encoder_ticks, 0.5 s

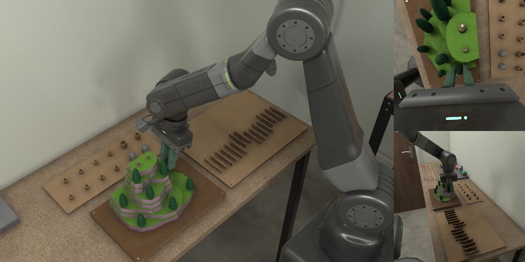R joints -27 34 90 11 51 -66, 504 190 97, 1 17 -99, 100 -7 -1, 18. Torso joints 467. Base. Camera -143 697 972, 53 -50 -68, -69 -72 -1
1744,2438,3073,2174,2633,1298,18,467,0,0,2048

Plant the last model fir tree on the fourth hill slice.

1744,2436,3070,2172,2639,1300,33,467,0,0,2048
